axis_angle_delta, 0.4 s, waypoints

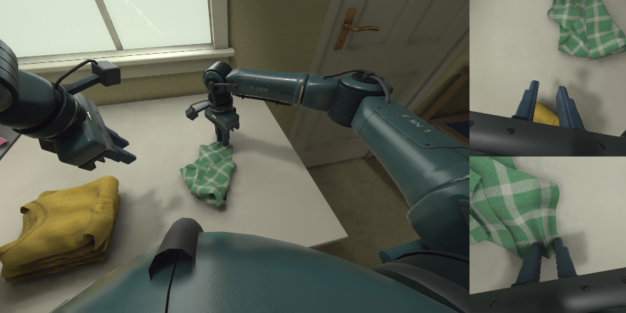R 538 -84 814, 0 0 -100, 90 44 0, 20. L 391 133 969, 37 -18 -91, -89 -36 -29, 28. Base. Head -14 48. Camera 105 -19 1224, 64 -16 -75, -24 -97 0

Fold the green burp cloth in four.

right position: 0.0 0.0 -0.4; gripper: 0.8
left position: 0.0 0.0 0.0
base: 0.0 0.0 0.0
